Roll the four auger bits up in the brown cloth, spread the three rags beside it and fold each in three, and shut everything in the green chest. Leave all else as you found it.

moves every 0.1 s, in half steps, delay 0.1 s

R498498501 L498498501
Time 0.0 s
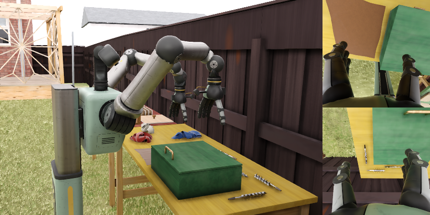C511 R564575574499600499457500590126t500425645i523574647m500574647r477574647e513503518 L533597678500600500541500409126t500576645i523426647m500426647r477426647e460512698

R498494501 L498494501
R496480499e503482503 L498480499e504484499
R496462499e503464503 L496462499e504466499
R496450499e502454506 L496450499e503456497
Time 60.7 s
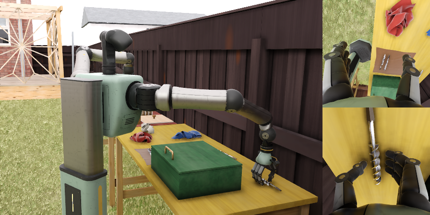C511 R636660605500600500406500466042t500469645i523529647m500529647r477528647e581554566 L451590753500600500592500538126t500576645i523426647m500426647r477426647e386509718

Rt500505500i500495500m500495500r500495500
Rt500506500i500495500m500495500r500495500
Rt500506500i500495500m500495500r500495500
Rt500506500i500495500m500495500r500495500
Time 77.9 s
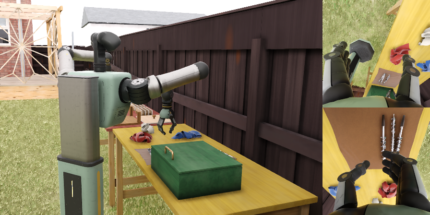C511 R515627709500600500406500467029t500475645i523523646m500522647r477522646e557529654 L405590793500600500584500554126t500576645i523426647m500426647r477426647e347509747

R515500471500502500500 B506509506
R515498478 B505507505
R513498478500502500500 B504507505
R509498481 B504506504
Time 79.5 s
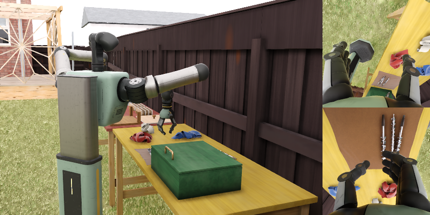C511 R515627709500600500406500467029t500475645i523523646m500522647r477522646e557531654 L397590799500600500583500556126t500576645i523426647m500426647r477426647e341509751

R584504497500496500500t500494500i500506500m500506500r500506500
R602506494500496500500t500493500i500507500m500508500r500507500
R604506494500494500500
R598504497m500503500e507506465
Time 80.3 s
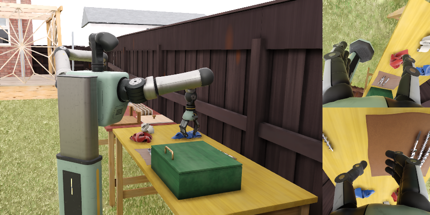C511 R556629709499600500408499460044t500468645i523530646m500530647r477530646e561536639 L397590799500600500583500556126t500576645i523426647m500426647r477426647e341509751

R598504497499496498500
R597504498501496498500e499498511
R597504498501496498500
R591506499501494498500
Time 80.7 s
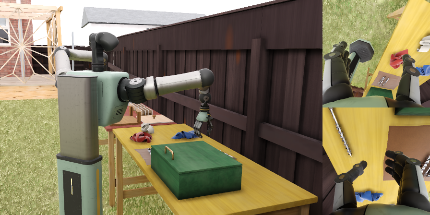C511 R578631708499600500410500457044t500468645i523530646m500530647r477530646e562536640 L397590799500600500583500556126t500576645i523426647m500426647r477426647e341509751

R584510497499494498500
R574514499
R562516500
R553520498
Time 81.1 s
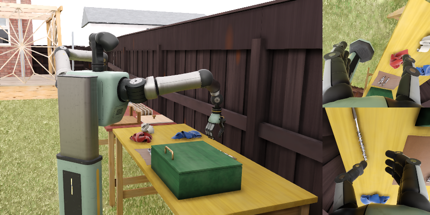C511 R595634708500600500411499455044t500468645i523530646m500530647r477530646e561538646 L397590799500600500583500556126t500576645i523426647m500426647r477426647e341509751

R548522500
R539524500
R535528499
R524534498
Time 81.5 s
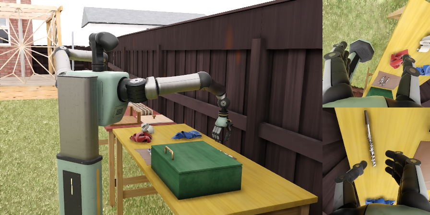C511 R604640709500600500411500455044t500468645i523530646m500530647r477530646e560543654 L397590799500600500583500556126t500576645i523426647m500426647r477426647e341509751

R514536498e496538524
R504538499e496540518
R499538498e500532515
R498524499e499518511
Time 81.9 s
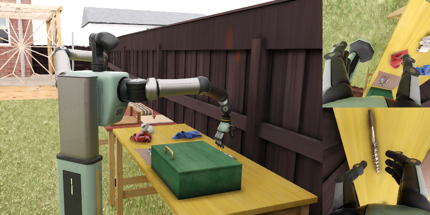C511 R606649709500600500411500455044t500468645i523530646m500530647r477530646e560549656 L397590799500600500583500556126t500576645i523426647m500426647r477426647e341508751

R498506499e500508508
Re498506507
hold
hold
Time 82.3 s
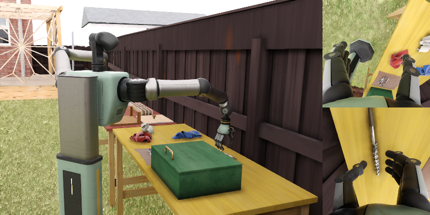C511 R606650709500600500411500455044t500468645i523530646m500530647r477530646e560550656 L397590799500600500583500556126t500576645i523426647m500426647r477426647e341509751

hold
hold
R496498499
R494498500
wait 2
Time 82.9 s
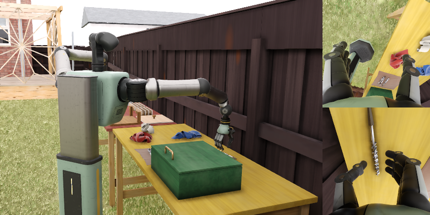C511 R606650709500600500411500455044t500468645i523530646m500530647r477530646e560550656 L397590799500600500583500556126t500576645i523426647m500426647r477426647e341509751

hold
R498506499
R498516501500498500500
R498522501
R498524501500498500500
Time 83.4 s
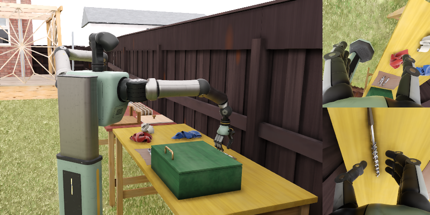C511 R606653709500600500411500454044t500468645i523530646m500530647r477530646e559552658 L397590799500600500583500556126t500576645i523426647m500426647r477426647e341509751

R498522501500498500500
R498518501
R498510499
R498502499
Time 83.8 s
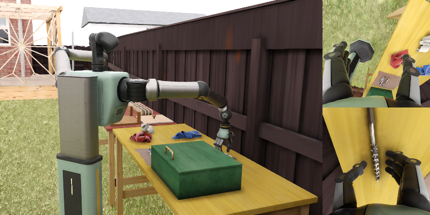C511 R606658709500600500412500453044t500468645i523530646m500530647r477530646e559555659 L397590799500600500583500556126t500576645i523426647m500426647r477426647e341509751

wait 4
R498500499
R498502499
R498502499500498500500
R497502497
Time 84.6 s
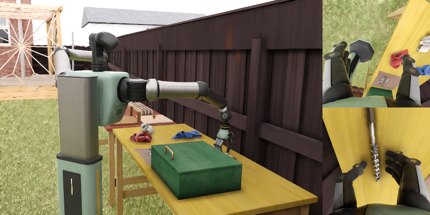C511 R606659710500600500412500453044t500468645i523530646m500530647r477530646e559555660 L397590799500600500583500556126t500576645i523426647m500426647r477426647e341509751

R497502497
R498502499
R498502499
R498502499
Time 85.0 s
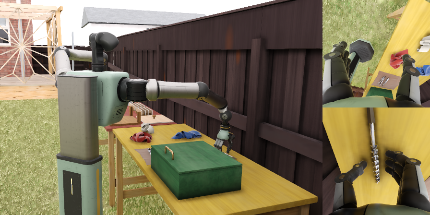C511 R606659709500600500412500452044t500468645i523530646m500530647r477530646e558556660 L397590799500600500583500556126t500576645i523426647m500426647r477426647e341509751

R498502499
hold
R498498499
hold
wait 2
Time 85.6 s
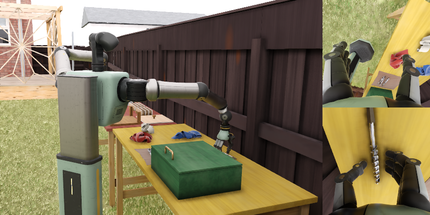C511 R606660709500600500412500452044t500468645i523530646m500530646r477529646e558556660 L397590799500600500583500556126t500576645i523426647m500426647r477426647e341509751

Rm500501500
hold
Rt500502500i500498500m500498500r500498500
Rt500505500i500496500m500495500r500496500
Ri500496500
Rt500505500i500496500m500495500r500496500
Rt500505500i500496500m500496500r500496500
Rt500504500i500496500m500496500r500496500
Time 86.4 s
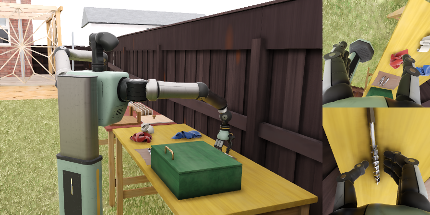C511 R606660709500600500412500452033t500474645i523525646m500524646r477525646e558556660 L397590799500600500583500556126t500576645i523426647m500426647r477426647e341509751

Rt500504500i500496500m500496500r500496500
Rt500504500i500496500m500496500r500496500
Rt500504500i500496500m500496500r500496500
Rt500504500i500496500m500496500r500496500
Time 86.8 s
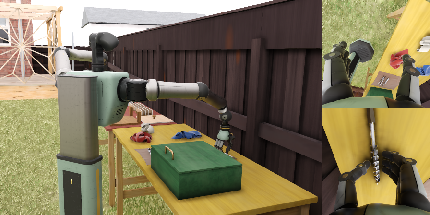C511 R606660709500600500412500452024t500478645i523520646m500520646r477520646e558556660 L397590799500600500583500556126t500576645i523426647m500426647r477426647e341509751

Rt500504500i500496500m500496500r500496500
Rt500504500i500496500m500496500r500496500
Rt500504500i500496500m500496500r500496500
Rt500504500i500496500m500496500r500496500
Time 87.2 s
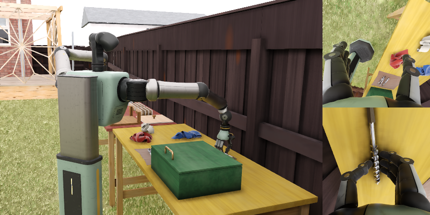C511 R606660709500600500412500452016t500482645i523516646m500516646r477516646e558556660 L397590799500600500583500556126t500576645i523426647m500426647r477426647e341509751

Rt500504500i500496500m500496500r500496500
Rt500499500i500496500m500495500r500496500
Rt500502499i500499500m500499500r500499500
R498498499t500509497i500497499m500497499r500497499
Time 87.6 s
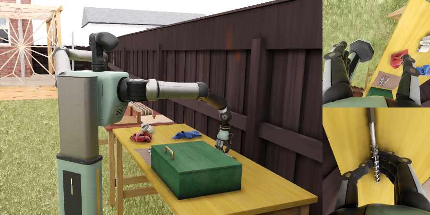C511 R606660709500600500412500452013t500482645i523513647m500513647r477513647e558556660 L397590799500600500583500556126t500576645i523426647m500426647r477426647e341509751

Rt500516493i500495497m500495497r500495497
Rt500518493i500493497m500492497r500492497
Rt500516493i500492497
Ri500491497m500491497r500491497
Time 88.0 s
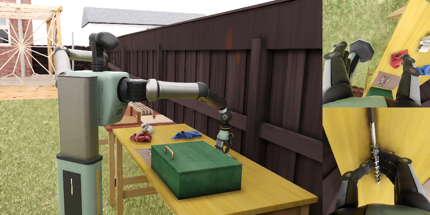C511 R606660709500600500412500452011t500485644i523513646m500513647r477513646e558556660 L397590799500600500583500556126t500576645i523426647m500426647r477426647e341509751

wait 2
R498488499
R496478499
R494470500
R494468500
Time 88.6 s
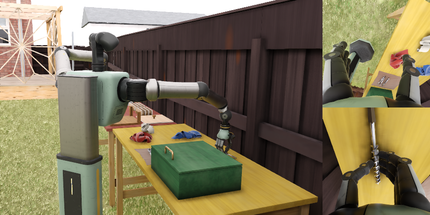C511 R606657710500600500412500452011t500485644i523513646m500513647r477513646e559554659 L397590799500600500583500556126t500576645i523426647m500426647r477426647e341509751

R491462504
R484458510
R483454513
R481454513
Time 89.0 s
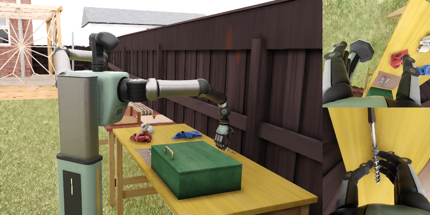C511 R604649712500600500412500452011t500485644i523513646m500513647r477513646e559549658 L397590799500600500583500556126t500576645i523426647m500426647r477426647e341509751

R472456513
R462464512
R448474505500502500500
R432484501500506500500
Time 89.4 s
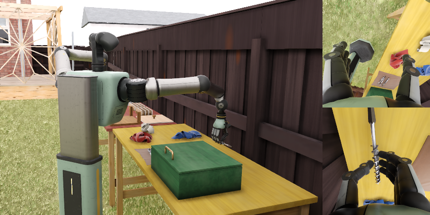C511 R598641715500600500412500453011t500485644i523513646m500513647r477513646e560545654 L397590799500600500583500556126t500576645i523426647m500426647r477426647e341509751

R419492498500506500500
R410498497500506500500
R408502495501506502500
R406502496501506502500e504498482
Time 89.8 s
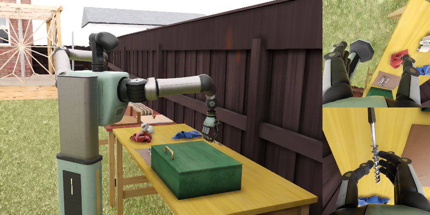C511 R580640715501600500410501457011t500485644i523513646m500513647r477513646e562545646 L397590799500600500583500556126t500576645i523426647m500426647r477426647e341509751

R406500496e502498491
R406500496500504500500e501498496
R410500495500506500500e499500504
R408500495501506502500e497500513
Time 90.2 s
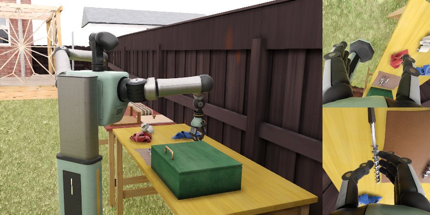C511 R560641714501600500408501460011t500485644i523513646m500513647r477513646e562545644 L397590799500600500583500556126t500576645i523426647m500426647r477426647e341509751

R408500497501506502500
R406502496501506502500
R408500495500506500500e492494533
R410500495500506500500e489478538
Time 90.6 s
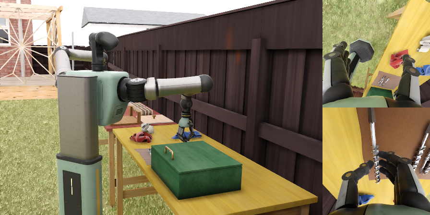C511 R540641713500600501407501464011t500485644i523513646m500513647r477513646e561544649 L397590799500600500583500556126t500576645i523426647m500426647r477426647e341508751

R414504496501504502500
R422510494501504502500
R438522493
R455530493
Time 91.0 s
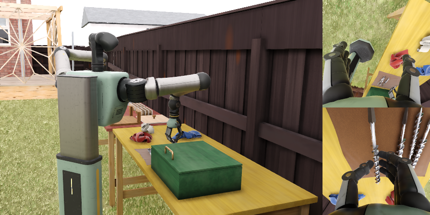C511 R523643712501600501405501468011t500485644i523513646m500513647r477513646e559543656 L397590799500600500583500556126t500576645i523426647m500426647r477426647e341509751

R469536492
R481536492
R488532493500500500500
R493526496
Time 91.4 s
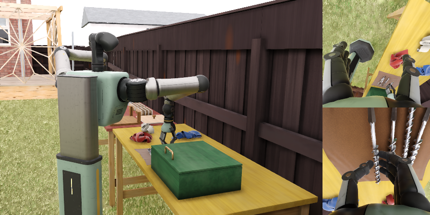C511 R517652711500600500405501468011t500485644i523513646m500513647r477513646e558548660 L397590799500600500583500556126t500576645i523426647m500426647r477426647e341509751

R497522497t500514494m500490496r500490496
R499518496
R499516498
R500516500
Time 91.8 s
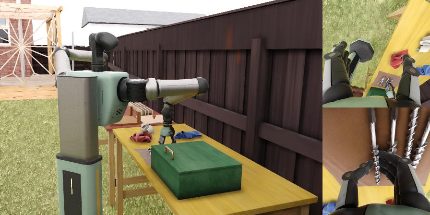C511 R516656711500600501405501468010t500485644i523513646m500513646r477513646e558551661 L397590799500600500583500556126t500576645i523426647m500426647r477426647e341509751

R499510498
hold
hold
R498498499
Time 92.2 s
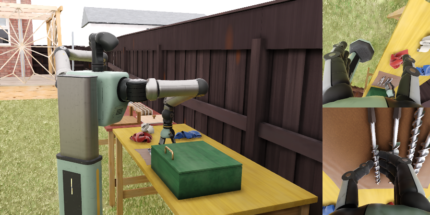C511 R517658711500600500405501468010t500485644i523513646m500513646r477513646e558551661 L397590799500600500583500556126t500576645i523426647m500426647r477426647e341509751

R495498497
R493498498
R491500496
R491500496
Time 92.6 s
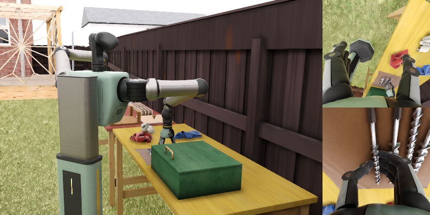C511 R516658711500600501405501468010t500485644i523513646m500513646r477513646e558552662 L397590799500600500583500556126t500576645i523426647m500426647r477426647e341509751

R490498494
R490498494
R490500494
R493500496
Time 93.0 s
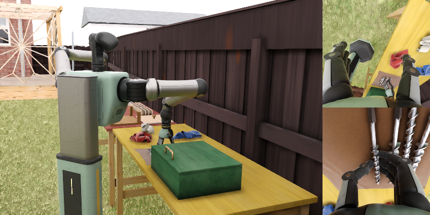C511 R514658710500600501405500468010t500485644i523513646m500513646r477513646e558552662 L397590799500600500583500556126t500576645i523426647m500426647r477426647e341509751

R493498496
R491498496
R491500496
R492500494498500501500
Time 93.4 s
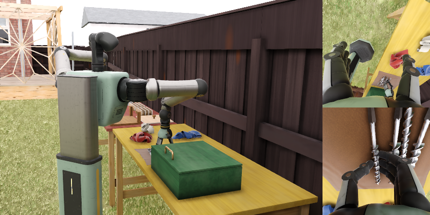C511 R512658710500600501405501468010t500485644i523513646m500513646r477513646e557552663 L397590799500600500583500556126t500576645i523426647m500426647r477426647e341509751

R492500494
R491500496
hold
R497502497
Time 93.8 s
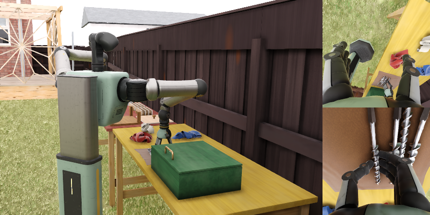C511 R510659709500600500405500468010t500485644i523513646m500513646r477513646e557552664 L397590799500600500583500556126t500576645i523426647m500426647r477426647e341509751

R499498498
hold
hold
hold
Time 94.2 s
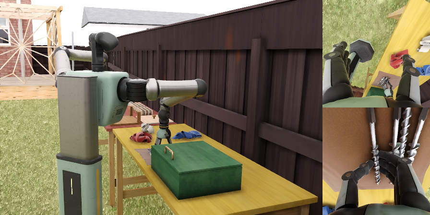C511 R510659709500600500405500468010t500485644i523513646m500513646r477513646e557552664 L397590799500600500583500556126t500576645i523426647m500426647r477426647e341509751

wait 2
R501500498t500508497i500495498m500495498r500495498
Rt500501500i500499500m500499500r500499500
R501500498t500499500i500501500m500501500r500501500
hold
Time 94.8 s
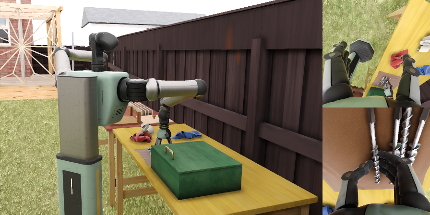C511 R511659709500600500405500468013t500483645i523514647m500514647r477514647e557552664 L397590799500600500583500556126t500576645i523426647m500426647r477426647e341509751

Rt500500499i500501500m500501500r500501500
Rt500500499i500502500m500502500r500501500
Rt500497500i500505500m500504500r500504500
Rt500497500m500505500r500505500
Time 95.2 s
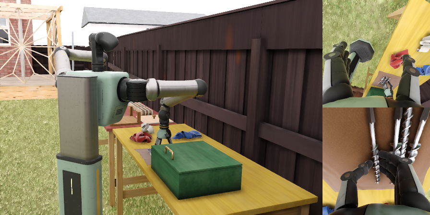C511 R511659709500600500405500468016t500482644i523515646m500515647r477515647e557552664 L397590799500600500583500556126t500576645i523426647m500426647r477426647e341509751

R499500498i500505500
Rt500499500m500504500r500504500
Rm500502500r500502500
R499500498t500501500i500499500r500501500
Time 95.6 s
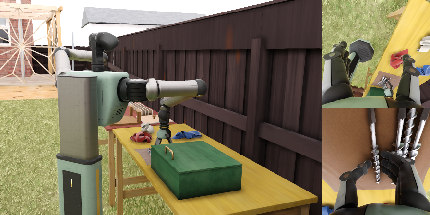C511 R511659709500600500405500468022t500480645i523520646m500520646r477519646e557553664 L397590799500600500583500556126t500576645i523426647m500426647r477426647e341509751

Rm500499500
hold
Rr500499500
R499490498
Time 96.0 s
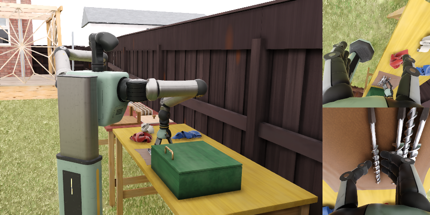C511 R511659709500600500405500468020t500480645i523518646m500519646r477519646e557553664 L397590799500600500583500556126t500576645i523426647m500426647r477426647e341509751

R499480498
R499476498t500499500i500501500
R499474498m500501500r500501500
R500468500
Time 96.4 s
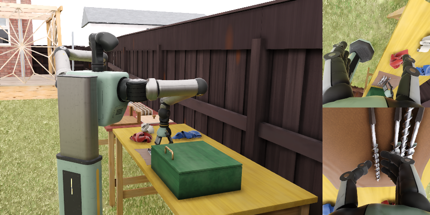C511 R511654709500600500405500468021t500480645i523519646m500519646r477519646e557550663 L397590799500600500583500556126t500576645i523426647m500426647r477426647e341509751

R502462499t500499500
R501450498
R503436495
R505424495e500438484
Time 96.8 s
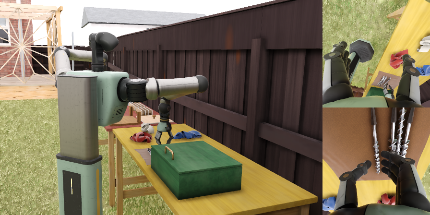C511 R511644709500600500405500468022t500479645i523519646m500520646r477520646e558545660 L397590799500600500583500556126t500576645i523426647m500426647r477426647e341509751

R507416494500502500500e494422483
R505412495e491422480
R505412495e490432478
R505414495e487432474
